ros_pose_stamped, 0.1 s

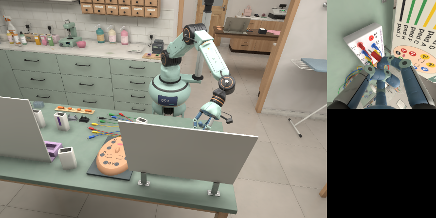R 651 190 180, 55 -43 -71, 49 -52 70, 12, tips 0 29 102, 6 3 142, -7 1 143. Base. Camera 1378 95 755, -84 -8 -54, -12 99 4
pose: {position: {x: 0.6512, y: 0.1897, z: 0.1797}, orientation: {x: 0.853, y: 0.358, z: 0.186, w: 0.332}}
gripper: {position: 0.0123}
thumb: {thumb_x: 0.0000, thumb_y: 0.0287, thumb_z: 0.1022}
index: {index_x: 0.0065, index_y: 0.0027, index_z: 0.1422}
middle: {middle_x: -0.0067, middle_y: 0.0013, middle_z: 0.1427}
base: {forward: 0.0000, left: 0.0000, turn_left: 0.000}

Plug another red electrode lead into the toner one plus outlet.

pose: {position: {x: 0.6828, y: 0.1827, z: 0.1436}, orientation: {x: 0.805, y: 0.387, z: 0.205, w: 0.402}}
gripper: {position: 0.0096}
thumb: {thumb_x: 0.0000, thumb_y: 0.0286, thumb_z: 0.1022}
index: {index_x: -0.0047, index_y: 0.0014, index_z: 0.1362}
middle: {middle_x: 0.0042, middle_y: -0.0002, middle_z: 0.1365}
base: {forward: 0.0001, left: 0.0001, turn_left: 0.000}
